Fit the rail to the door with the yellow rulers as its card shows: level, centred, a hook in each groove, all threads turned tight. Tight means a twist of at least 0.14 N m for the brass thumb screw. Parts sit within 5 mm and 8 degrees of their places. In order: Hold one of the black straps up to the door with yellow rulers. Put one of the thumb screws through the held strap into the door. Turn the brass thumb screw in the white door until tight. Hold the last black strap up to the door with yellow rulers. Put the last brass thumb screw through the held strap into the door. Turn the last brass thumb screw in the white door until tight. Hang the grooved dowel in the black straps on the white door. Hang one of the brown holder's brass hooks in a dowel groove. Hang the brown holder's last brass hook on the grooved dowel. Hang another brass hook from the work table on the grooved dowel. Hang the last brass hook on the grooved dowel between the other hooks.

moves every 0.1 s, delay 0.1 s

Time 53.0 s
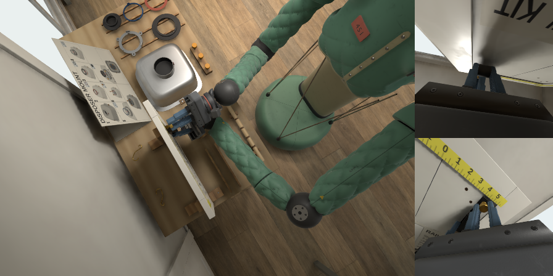C581 R469720291414500449470419550018e566802400 L468739290440429464552500414025e583735224

hold
R503497499503500502500
R503497499519500511500e471491520
R502498500536500521500e444480541
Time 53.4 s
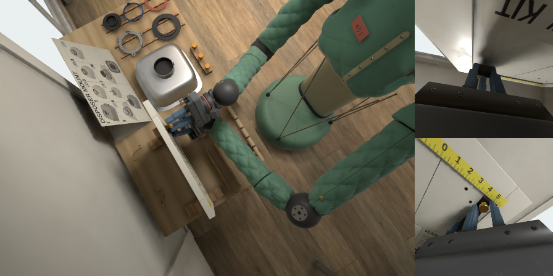C581 R468720290414500449471418549026e565801400 L468739290440429464551500414025e583735223

R500499501544500526500e432471549
R500499501545500527500e432465546
R501498500546500528500
R502498500545499527500e439457535
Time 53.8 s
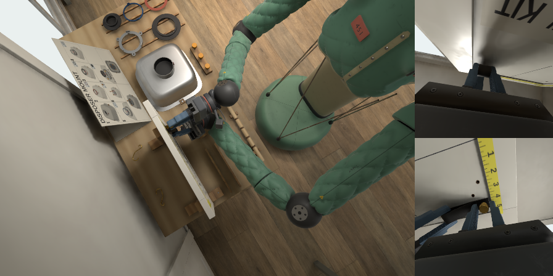C581 R468720290414500449509401486026e535787422 L468739290439429464552499414025e583735223

R502498499547499527500e440452532
R502498499547500527500e444450526 L502498499
R502498499546500526500
R502498500546500527500e456451517
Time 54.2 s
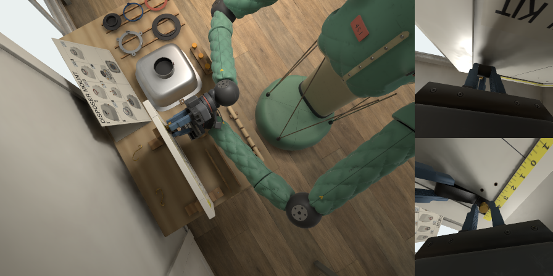C581 R468719290414499449539434435026e517772432 L468739290440429464552500414025e583735223

R502499499545499526500
R501498499546500527500e463451510
R502499499545500526500
R502498499546500527500e470455504
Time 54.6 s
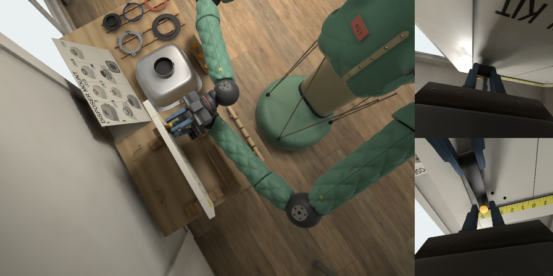C581 R468720290414499449550516415026e497748439 L468739290439429464552500414025e583735223

R502498499546500527500
R501497500545500526500e476457501
R502499499545500526500
R502498500546500527500e480459498
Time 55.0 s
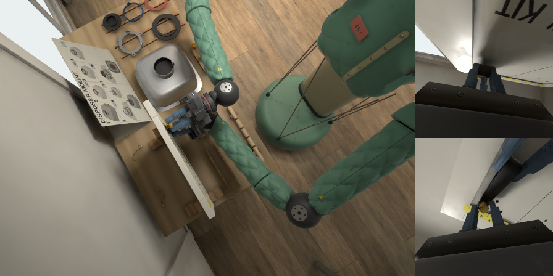C581 R468719290414500449530581449026e487730440 L468739290439429464552500414025e583735223

R502498499546500526500
R501498499546500527500e483459495
R502499499546500527500
R502498500546500527500e486460492
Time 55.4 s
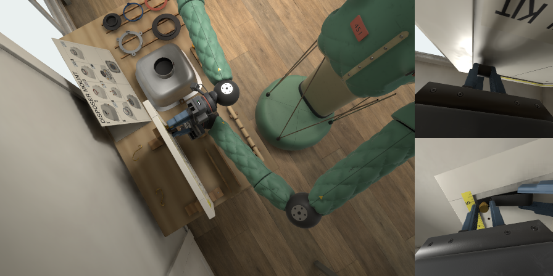C581 R468720290414500449492599513026e480713438 L468739290440429464552500414025e583735223

R502498499545500526500
R501498499545500526500e488460491
R502498499546500527500
R502498500547500527500e491459486
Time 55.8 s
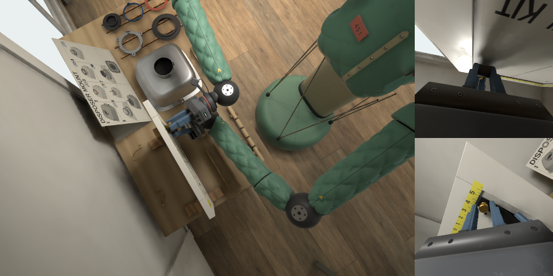C581 R468720290414500449459561568026e475696435 L468739290440429464552500414025e583735223

R502499500546500527500
R502498499546500527500e493457482
R502498499546500527500
R502498499545500527500e496456479 Le498502504
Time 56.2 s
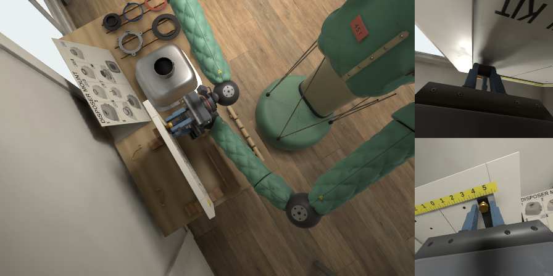C581 R468720290414500449449496586026e473682430 L468739290440429464552500414025e583735223

R502499500546500527500
R502498499545500527500e500454473
R501498500545501526500
R501498499546501527500e504449468
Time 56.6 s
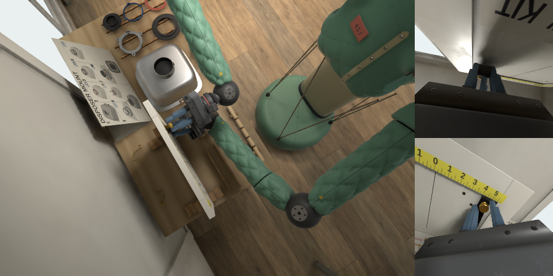C581 R469720290414499448465428559026e472663422 L468739290440429464552500414025e583735223

R502498499546500527500
R502498499546500527500
R502499500546501526500e515448455
R502498500543501525500
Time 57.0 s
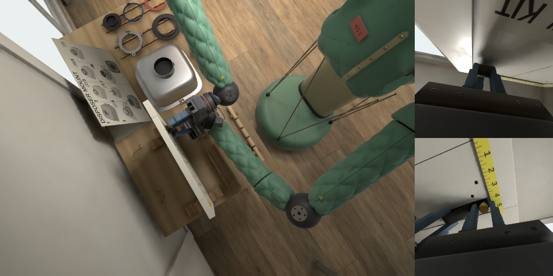C581 R468720290414499448501400499026e475640408 L468739290440429464552500414025e583735223

R502497499527501516500
hold
R501500501
R501500501500500500473
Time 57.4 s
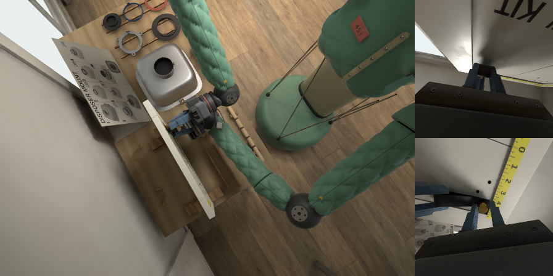C581 R469719290414500449525412459026e481626395 L468739290439429464551500414025e583735223

hold
hold
hold
hold
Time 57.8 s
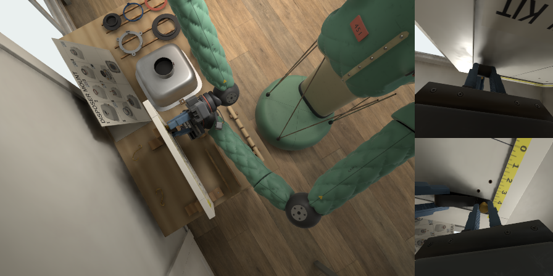C581 R468720290414500449525412459018e481626395 L468739290439429464552500414025e583735223

hold
R502499499481500488500
R502499499463500477500
R502499500454499473500
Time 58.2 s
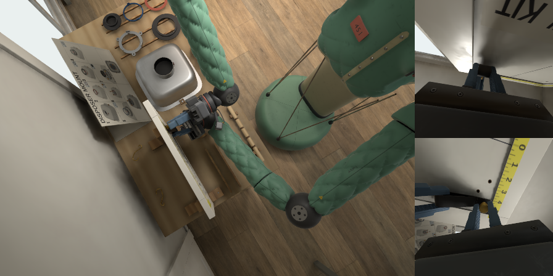C581 R468720290414500449520408467018e479629398 L468739290439429464551500414025e583735223

R502498500454500473500e485558539
R502498499455500473500
R502498499454500473500e493555530
R502498499453500472500
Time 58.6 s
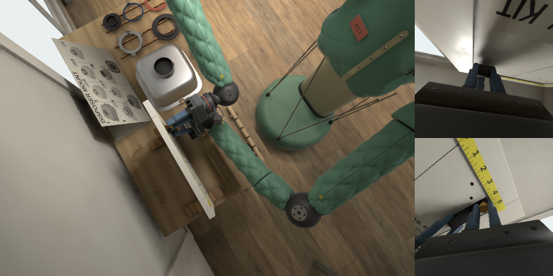C581 R468720290414500449477411540018e472658419 L468739290439429464552500414025e583735223

R502498499454500472500
R502498499454500473500e501550521 Le498503504
R502498499455500474500
R502498499455500473500e504544517
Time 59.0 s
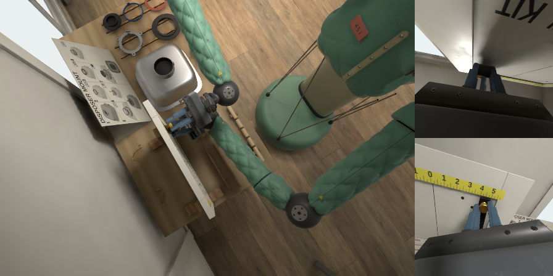C581 R468720290414500449453462579018e472674427 L468739290439429464552499414025e583735223

R502498499455500473500
R502498499454500473500e507544513
R502498499455500474500
R502498499455500473500e509540509
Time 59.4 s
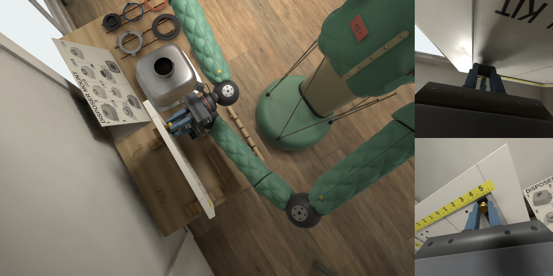C581 R468720290414500449452537580018e474692434 L468739290439429464551500414025e583735223

R502498500454500473500
R501498500454500473500e512540507
R501498500454500473500
R501498499455500473500e514540504
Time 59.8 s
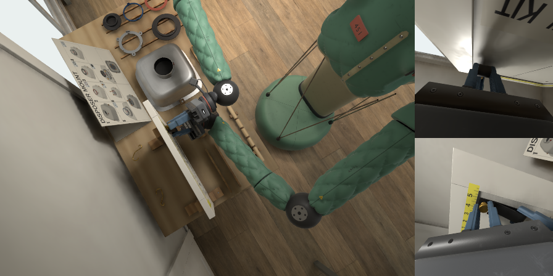C581 R468720290414500448484595527018e480714439 L468739290439429464552500414025e583735223

R501498499454500473500
R501498499454500472500e517540501
R501498499455500473500e517538500
R501498499454500473500
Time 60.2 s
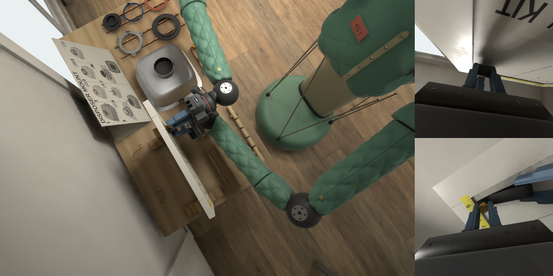C581 R468720290414500448519593470018e485727440 L468739290439429464552500414025e583735223

R501498499455500473500e522542497
R501498499454500473500e524541495
R501498499455500473500
R501498499454500473500e529544491
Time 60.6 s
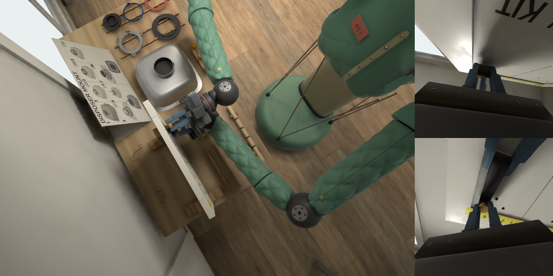C581 R468720290414500448547541422018e495744440 L468739290439429464552500414025e583735223

R501498499455500473500
R501498499455500473500e534545485
R501498499455500473500e538546482
R501498499454500473500e542546478
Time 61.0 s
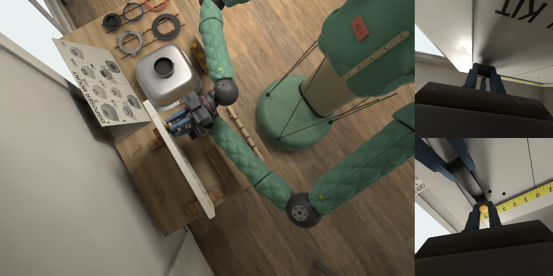C581 R468720290414500448547456423018e513768434 L468739290439429464552500414025e583735223

R501498499455500473500e547546473
R501498499455500473500e551544469
R501498499455500473500e554541464
R501498499454500473500e558539458
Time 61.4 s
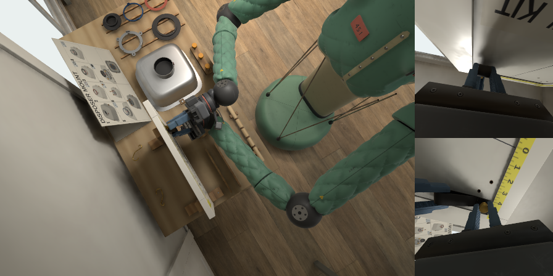C581 R468720290414500448522410463018e529783426 L468739290440429464552500414025e583735223

R501498499454500473500e561536452
R501498499454500472500e563530447
R501498499458500474500e560522447
R501498499473501484500
